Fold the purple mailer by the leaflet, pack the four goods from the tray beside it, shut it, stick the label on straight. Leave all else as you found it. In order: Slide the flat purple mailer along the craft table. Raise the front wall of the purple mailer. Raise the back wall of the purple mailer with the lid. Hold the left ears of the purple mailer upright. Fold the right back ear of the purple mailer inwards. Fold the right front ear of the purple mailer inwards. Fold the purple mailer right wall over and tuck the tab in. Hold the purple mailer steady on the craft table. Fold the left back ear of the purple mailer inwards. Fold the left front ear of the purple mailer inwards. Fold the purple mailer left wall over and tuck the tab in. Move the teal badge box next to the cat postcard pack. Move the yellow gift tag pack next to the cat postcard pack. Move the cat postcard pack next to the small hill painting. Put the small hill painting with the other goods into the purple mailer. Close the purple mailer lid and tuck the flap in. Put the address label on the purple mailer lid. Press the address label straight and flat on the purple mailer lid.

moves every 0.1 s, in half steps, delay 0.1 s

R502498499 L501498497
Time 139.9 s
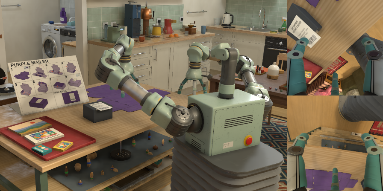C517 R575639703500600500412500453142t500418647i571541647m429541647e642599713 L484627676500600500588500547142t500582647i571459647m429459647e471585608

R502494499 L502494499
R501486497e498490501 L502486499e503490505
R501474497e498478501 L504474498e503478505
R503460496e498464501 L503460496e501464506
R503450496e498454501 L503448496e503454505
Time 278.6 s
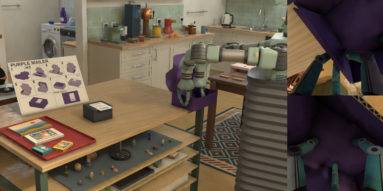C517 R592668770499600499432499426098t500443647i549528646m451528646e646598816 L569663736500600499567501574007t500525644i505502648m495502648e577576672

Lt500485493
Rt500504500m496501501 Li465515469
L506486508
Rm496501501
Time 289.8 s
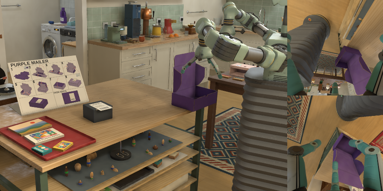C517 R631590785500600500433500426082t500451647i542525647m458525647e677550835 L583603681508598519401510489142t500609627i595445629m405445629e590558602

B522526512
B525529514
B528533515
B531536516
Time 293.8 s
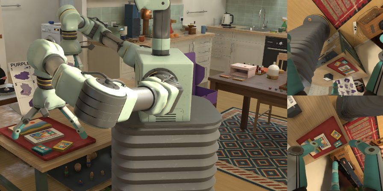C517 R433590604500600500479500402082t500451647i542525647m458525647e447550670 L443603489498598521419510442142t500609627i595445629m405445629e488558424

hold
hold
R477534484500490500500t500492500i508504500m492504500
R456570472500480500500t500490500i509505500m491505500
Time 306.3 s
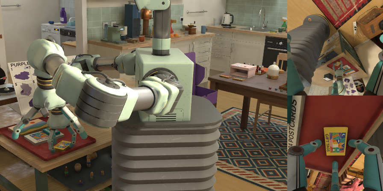C517 R420667593500600500564500424079t500452647i540523647m459524647e437592660 L443603489498598521420511442142t500609627i595445629m405445629e488558424

Rt500498500i504502500m498501500
Rt500494501i510505501
Ri508505501m493504501
Ri506503501m494503501
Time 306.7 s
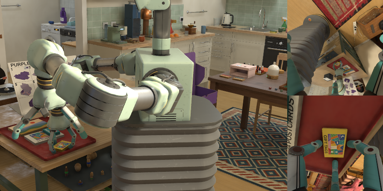C517 R420668593500600500564500424076t500453647i540523646m461522646e437593660 L443603489498598521420511442142t500609627i595445629m405445629e488558424

Rt500509500i492495501m507496501
Rt500512500i490494500m510494500
Rt500512500i489494500
Rt500503499i496498499m504498499
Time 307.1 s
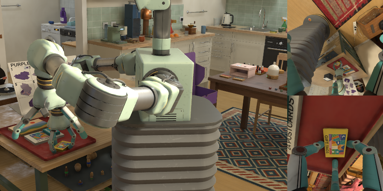C517 R420668593500600500565500424063t500461647i535520647m466519647e437593660 L443603489498598521420511442142t500609627i595445629m405445629e488558424

R501500502t500509497i487492496m511494496
Rt500518494i477486491m520489492
Rt500521493i473483489m523487490
Rt500521493i476482489m517490492
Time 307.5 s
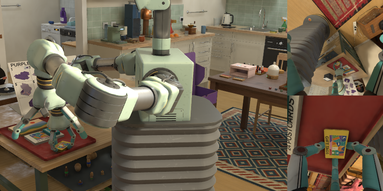C517 R420668593501600500564500424052t500464646i531521646m476514644e437593660 L443603489498598521420511442142t500609627i595445629m405445629e488558424

Ri477481490m516491493
hold
Ri477480490
hold
R501480502
R499452503
R483438510500506500500i478479490
R458448524500516500500e500462509
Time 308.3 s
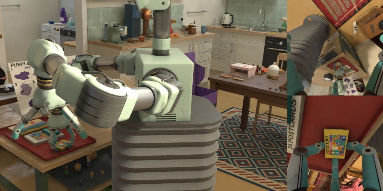C517 R420665593500600500565500424052t500464646i531521646m476514644e437591660 L443603489498598521420511442142t500609627i595445629m405445629e488558424

R435470535500524500500
R423486543500528500500
R419496544500528500500
R417498545501530502500i477478489
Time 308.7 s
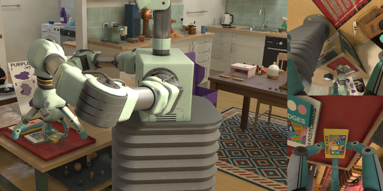C517 R411659598501600500556500417052t500464646i532520646m477514644e437586662 L443603489498598521420511442142t500609627i595445629m405445629e488558424

R417500545501530502500
R417500545501530502500
R417500543501530502500
R417500543501530502500
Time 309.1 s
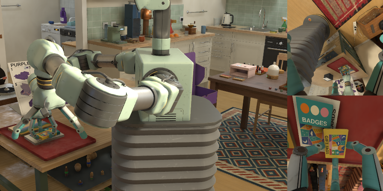C517 R396659605501600500540500409051t500464646i533519646m477514644e437586661 L443603489498598521420511442142t500609627i595445629m405445629e488558424

R434504538500524500500
R462514527500516500500i478478489
R489522514
R503526507
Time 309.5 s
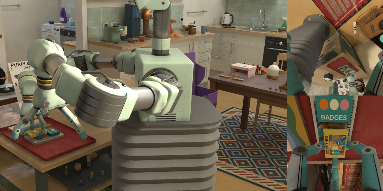C517 R384661612501600500526500403051t500464646i533519646m477514644e435588658 L442603489498598521420511442142t500609627i595445629m405445629e488558424

R506520504
hold
Ri477478489m513492494
hold
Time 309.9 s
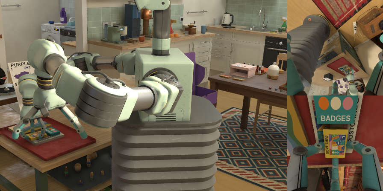C517 R384665612500600500526500403051t500463646i533519646m478514644e435589659 L443603489498598521420511442142t500609627i595445629m405445629e488558424

hold
R508500507
R514500511
R513500514
hold
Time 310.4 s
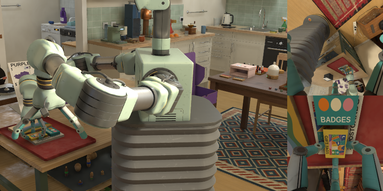C517 R385665613500600500526500403051t500463646i533519646m478514644e436590660 L443603489498598521420511442142t500609627i595445629m405445629e488558424

R504498505
Ri478478489m512492494
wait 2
Rt500511497i488489496m506496497
Rt500501500i499500500m501500500
Rt500499500i501501500m499501500
Rt500498500i502501500m498501500
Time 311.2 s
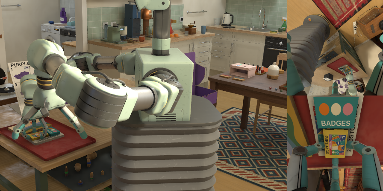C517 R386665614501600500526500403056t500461646i535520646m476515644e436589660 L443603489498598521420511442142t500609627i595445629m405445629e488558424

Rt500497500i503501500m497502500
Rt500492500i507503500m489506501
Rt500483500i516509500m480511502
Rt500478500i525514499m474514502
Rt500477500i533519496m473515501
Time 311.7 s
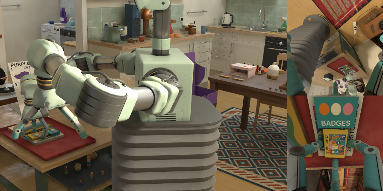C517 R386665614501600500526500403074t500452646i541523646m466520645e437589660 L443603489498598521420511442142t500609627i595445629m405445629e488558424

Rt500481500i531518495m477513500
Rt500488500i509505500
Rt500494500i496498502
Ri490495503m494503499
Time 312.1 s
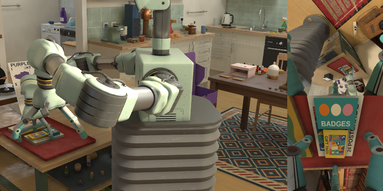C517 R386665614501600500526500403138t500425647i573542644m438536647e437590661 L443603489498598521420511442142t500609627i595445629m405445629e488558424

hold
Rm494503499
Rm494503499
Rm494503498
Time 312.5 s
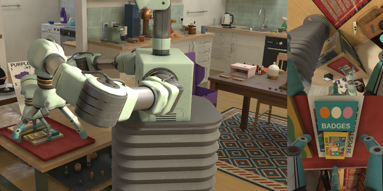C517 R386665614500600500526500403134t500424647i566538646m437536647e437590661 L443603489498598521420511442142t500609627i595445629m405445629e488558424

Rm495503498
R503496501m495503498
R504494503
R506492504
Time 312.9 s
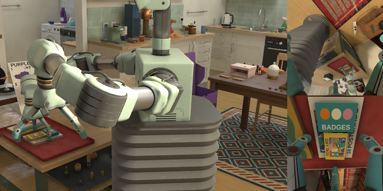C517 R386665614500600500526500403136t500424647i566538646m434538647e437590661 L443603489498598521420511442142t500609627i595445629m405445629e488558424

R510492507m501500500
R511494508m503499501
R511496510m503498501
R511498510
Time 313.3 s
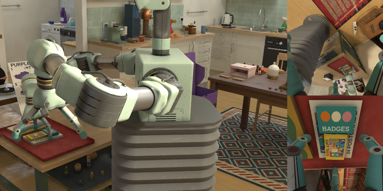C517 R387664615500600500526500403137t500424647i566538646m433539646e437589662 L443603489498598521420511442142t500609627i595445629m405445629e488558424

R511498510
R511498510
R511498510
R511498508
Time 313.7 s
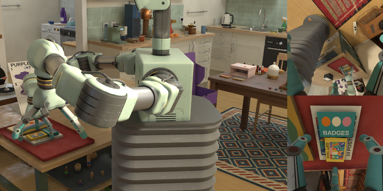C517 R388664617500600500526500403136t500424647i566538646m434538647e438589664 L443603489498598521420511442142t500609627i595445629m405445629e488558424

R512498507
R512498507
R511498510
R509504509
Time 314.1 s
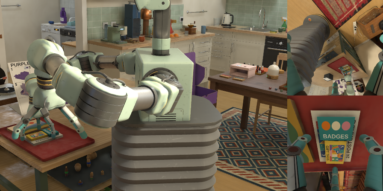C517 R390664618500600500526500403136t500424647i566538646m434538647e440589665 L443603489498598521420511442142t500609627i595445629m405445629e488558424

R507518506
R505524502
hold
hold
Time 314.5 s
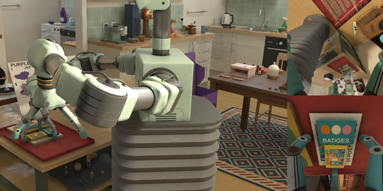C517 R391667619500600500526500403136t500424647i566538646m434538647e440590666 L443603489498598521420511442142t500609627i595445629m405445629e488558424

hold
hold
Rt500504500i495497500m504498500
Rt500511500i489493500m511494500
Rt500511500i489493500
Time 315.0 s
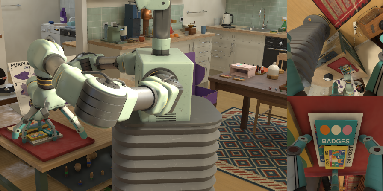C517 R391668619500600500526500403130t500427647i563536646m437536647e440591666 L443603489498598521420511442142t500609627i595445629m405445629e488558424

Rt500508500i494496501m510494500
Rt500496500i498498501m501500500
Rt500506503i484490502m514492502
Rt500519502i469481499m527484500
Rt500530501i461477495m537479496
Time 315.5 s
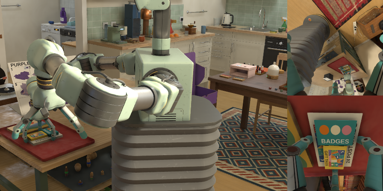C517 R391668619500600500526500403118t500430647i557533647m444532647e440591666 L443603489498598521420511442142t500609627i595445629m405445629e488558424

Rt500530500i464478495m534481496
Ri465477495
Ri465476495
R503498501500500500500m534481496
Ri466475495
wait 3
R503494501i466474495m533480496
R503476501
R499456503
